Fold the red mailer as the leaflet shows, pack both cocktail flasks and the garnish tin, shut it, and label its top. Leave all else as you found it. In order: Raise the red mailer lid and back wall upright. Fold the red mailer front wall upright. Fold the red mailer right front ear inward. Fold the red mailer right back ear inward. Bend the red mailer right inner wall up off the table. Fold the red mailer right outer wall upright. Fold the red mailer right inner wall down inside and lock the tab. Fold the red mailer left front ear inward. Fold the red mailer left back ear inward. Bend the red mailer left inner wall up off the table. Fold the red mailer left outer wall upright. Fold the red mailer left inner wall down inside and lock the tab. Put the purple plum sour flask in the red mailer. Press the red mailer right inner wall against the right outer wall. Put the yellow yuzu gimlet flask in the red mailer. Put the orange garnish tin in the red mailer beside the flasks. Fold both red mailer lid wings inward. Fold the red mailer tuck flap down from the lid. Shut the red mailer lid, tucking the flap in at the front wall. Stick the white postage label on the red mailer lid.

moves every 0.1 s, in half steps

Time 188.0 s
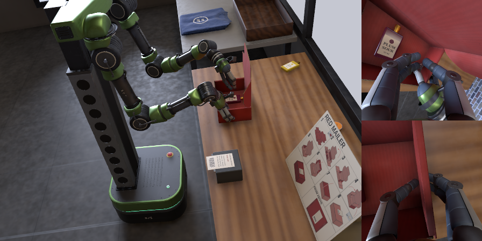C542 R520802580544589488495489401011t500486646i512513647m488514647e412774564 L528775604535587464540451422002t500510646i512490647m488491647e426770665

Rt500505500m500495500 L529514407478490513500t500495500i500505500m500505500
Rt500503500m500495500 L526516413481490511500t500498500i500503500m500502500
Rt500506497i500495498m500495498 L517518423485494506500t500492496i500506497m500506497
Rt500517491i500486495m500486494 L508522430492496502500t500482490i500514493m500514493
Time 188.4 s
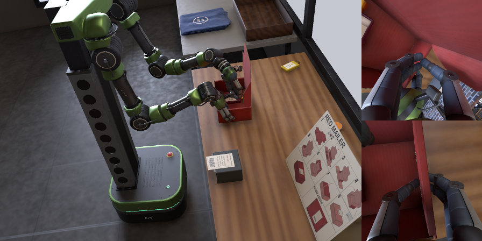C542 R520802580544589488495489401006t500489645i512513646m488512647e412774564 L532779589531584456547446430000t500504644i512495646m488495646e431768660

Rt500527483i500478490m500478488 L501524439t500474483i500521488m500522488
Rt500528482i500477489m500476487 L499526447t500480488i500516492m500517492
R498500501500502500500m500476487 L497526467t500488493i500511495m500511495
R498504501497502499500 L497528488t500496498i500505498m500504498
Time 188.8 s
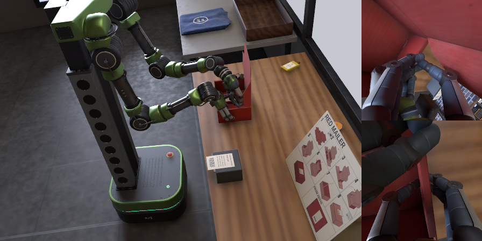C542 R520802580543589488495489401003t500491644i512511646m488511646e412774564 L533784580531584456548446431000t500500642i512497645m488498645e433767656

R498506501 L497530502t500502501i500499500m500499500
R497508502496502500500 L498530508t500504501i500498501m500497501
R498510501 L498530508498500501500t500503501i500498501
R498514501497502502500 L501536509
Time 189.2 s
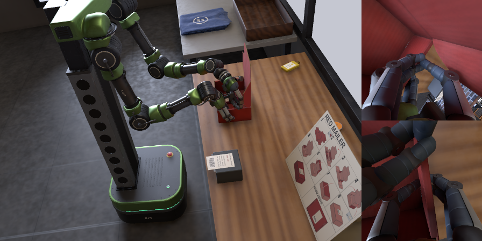C542 R520803580544589485494487401003t500491644i512511645m488511646e411773565 L532787581532583455548445432000t500505644i512499644m488500643e432767657

L500534507
hold
Lt500496498i500496502m500494503
hold
Lt500495499
L503528501m500494503
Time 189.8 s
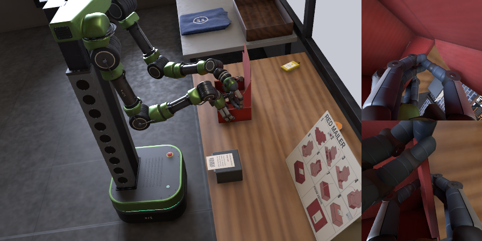C542 R520803580544588484493486401003t500492644i512511645m488511646e412773565 L532787581532583454547444432000t500507644i512501643m488503642e431767658

Rt500526485i500477489m500475487
R498512501501500502500t500520489i500482492m500481491
R498510501504498502500t500507497i500494498m500493498 Lt500495499i500496502m500495503
R497506502505498501500t500499500i500501500m500501500 Lt500494499i500497502
R498504504506496503500t500498500i500502500m500502500
R498502504508496502500t500497500i500502500m500503500 Lm500496503
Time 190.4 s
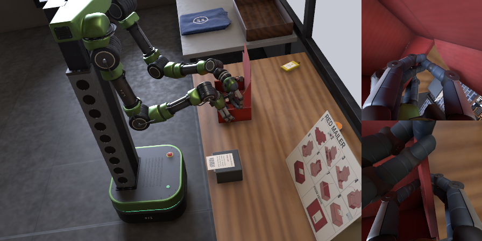C542 R520803580544589487494488401007t500490644i512514646m488514647e411774564 L532787581532583454547444432000t500506644i512501643m488502642e431767658

R500496504508496502500t500496500i500503500m500503500
R502494503507496500500t500488501i500510500m500510499
R502492503507496500500t500488501i500512500m500511499
R502492503507498500500t500490501i500509500
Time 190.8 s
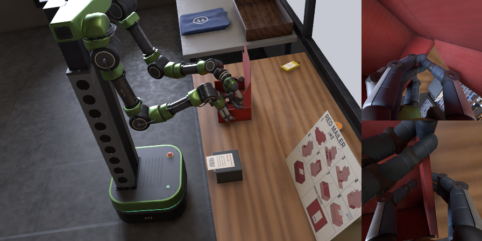C542 R519802581544590492497493400025t500480645i512523646m488522646e412774564 L532787581532583454547444432000t500507645i512501643m488503642e431767657

R501494502i500502500m500503500
hold
Rt500498500
Rm500499500
hold
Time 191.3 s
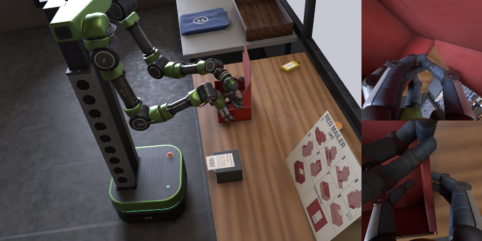C542 R519801581544590494497495400034t500474645i512525646m488525646e412774564 L532787581532583454547444432000t500507645i512501643m488503642e431767657

hold
hold
R503502501
R505504501
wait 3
R500502500502498499500i500499500 L500516500
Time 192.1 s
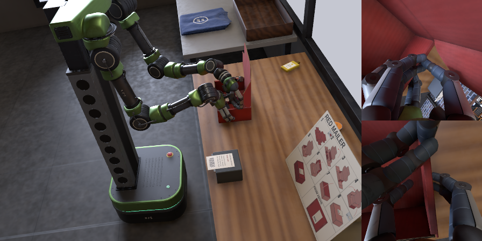C542 R520802582544590494497495400034t500474645i512525646m488525646e412773564 L532787581532583454547444432000t500507645i512501643m488503642e431767657

R501502497t500504500i500495500m500496500 L499502498
L498490497
Ri500495500 L497478495
R496498498t500504500i500495500m500496500 L497468495t500495498m500498501
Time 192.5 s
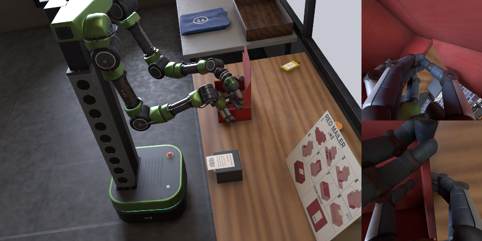C542 R521802581544590495498496400027t500478645i512520646m488522646e412774564 L533786581531584455548446431000t500504644i512497645m488499644e432767657

Ri500496500 L495462496t500495498i500502500m500501500
R495500496t500504500i500495500m500496500 L496472498t500494497i500503499m500502499
Rt500504500i500495500m500496500 L497486499500498500500t500493497i500504498m500503499
Ri500495500m500496501 Li500505498m500504499
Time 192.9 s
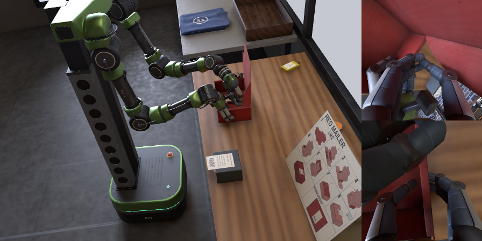C542 R520802581544590495498496400018t500482645i512516647m488518646e412774564 L532781580531584455548446431000t500503644i512497645m488498645e433767656

R497502499t500504501i500499500m500496501 Lt500492496i500505498m500504498
R497500499t500504501i500501500m500496501 Lt500494497i500503499m500503499
Rt500504501m500494500 Lt500500499i500499501m500498501
Rt500506500m500494500
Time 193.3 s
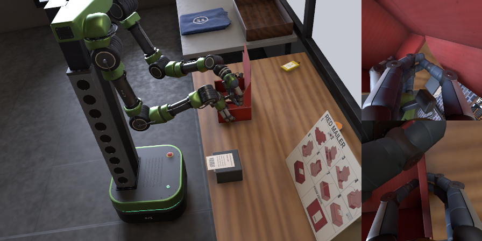C542 R520802580544590495498496400011t500486646i512515647m488514647e411774564 L532781580531584456549446432000t500504644i512497645m488498645e433767656

R498500501500498500500t500506500m500498499 Li500499500m500498501
R498500501510494501500t500502499i500498500m500497499 Lt500499500m500498501
R497498499519490501500t500507497i500494498m500492497 Lt500499500
R498498497528486500500t500511494i500490496m500487495
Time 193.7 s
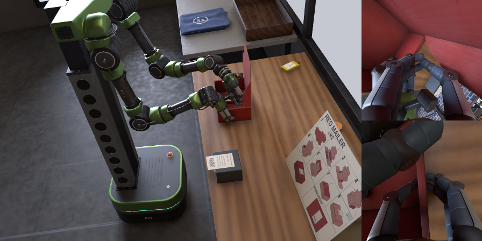C542 R520802580544590501501501400007t500489646i512514647m488513647e412774563 L532781580531584456549446432000t500504644i512497645m488498645e433767656

R497496495530486499500t500514493i500489496m500485494 Lt500500499
R497496495531486501500t500514493
R497496495531486501500t500515493 Lm500498500
R497498495528486500500 Lm500497501
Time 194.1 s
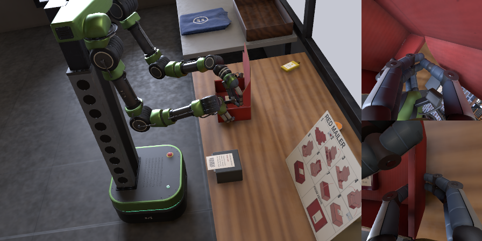C542 R520802580542588522510519402005t500489646i512511645m488511647e414773562 L532781580531584456549446432000t500505644i512497645m488498645e433767656

R497498495525488499500
R498496497518492499500
hold
hold
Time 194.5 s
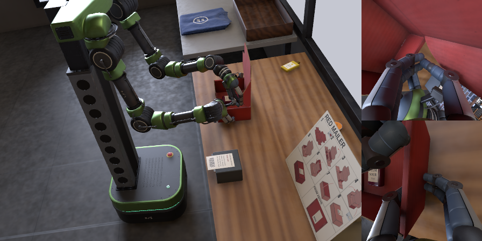C542 R520802579541585534516530406005t500488646i512511645m488510646e415773560 L532781580531584456549446432000t500505644i512497645m488497645e433767656

hold
Rt500513494i500495498m500491497 L485490537510506497500t500501500i500499501m500498501
Rt500504498i500498499m500497499 L471482573519512493500t500511502i500489502m500489502
Rt500499500i500501500m500501500 L459478605528518488500t500529503i500477503m500472503
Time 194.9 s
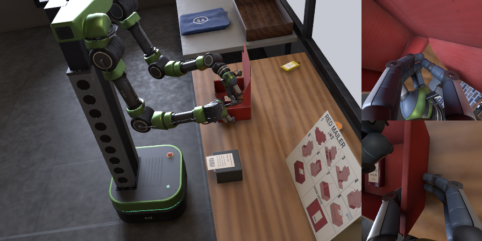C542 R520802579541585534516530406006t500488646i512511645m488510646e415773560 L531780583531585458547447429000t500505644i512496645m488495646e431768658

R498498504498500501500t500498500i500502500m500502500 L455482617531520489500t500537501i500464501m500469501
R499498505487506501500t500498499i500504500m500504500 L455484621532520488500t500531499m500469499
R500498507474514499500t500497499i500504500m500504500 L455488621533520490500i500479498
R500496507464518498500t500488499i500513501m500512500 L453488622533522490500t500507499
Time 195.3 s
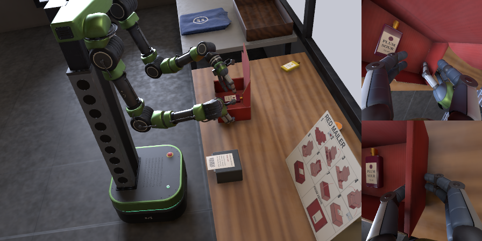C542 R520802580542587527512524404012t500485646i512514645m488514646e414773561 L523777606534590472532461414066t500544645i512461647m488460647e425771665

R498490508462518499500t500481500i500521501m500519500 L454488624533520490500
R492466507472514500500t500479500i500522501m500521500 L467488626530518492500i500498500m500499500
R486438504484508500500t500486500i500513500 L482492627527514495500
R479414500493504500500i500506500 L505494627521508500500t500499500m500501500
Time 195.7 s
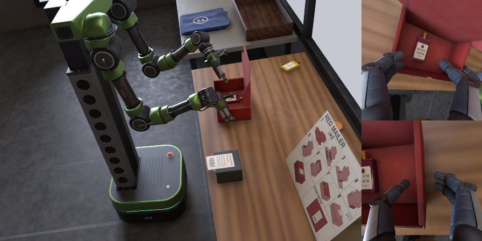C542 R519797580543590507504506400054t500464646i512535646m488534647e413773563 L517775629537592485520476405073t500546645i512456646m488456647e420772670

R477406497m500503500 L525496626515502505500
R467412480498502497500 L542498626509498507500
R458424455499506494500 L546498626507496508500
R446448427498510492500 L548498625505496509500
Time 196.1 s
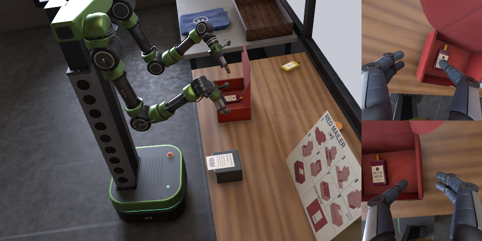C542 R514781577546589504502504400058t500462646i512536646m488537647e413773562 L523775652534594491521483404072t500545645i512456646m488456647e426771674

R438470406497512490500 L549496624505496509500
R434484395496514489500 L549498624507496508500
R435488392496514486500 L552498620507494508500
R436488391496516486500 L564500606508494509500
